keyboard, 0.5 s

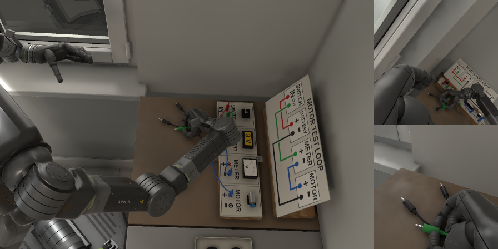R 56 1204 685, -54 84 -5, -9 0 100, 1, tips 18 34 107, 19 56 108, 7 44 67, -9 40 59, -21 40 54. L -297 1012 785, 72 15 -67, -69 6 -72, 96, tips 15 12 123, 21 -106 124, 4 -106 125, -13 -107 122, -28 -104 102. Base. Camera 1202, 5 86 50, 100 -6 0

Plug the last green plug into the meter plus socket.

R> r8 x1 thumb 1 3 -2 index 0 -3 -2 middle 0 1 -2 ring -1 2 -1 little 0 1 -1
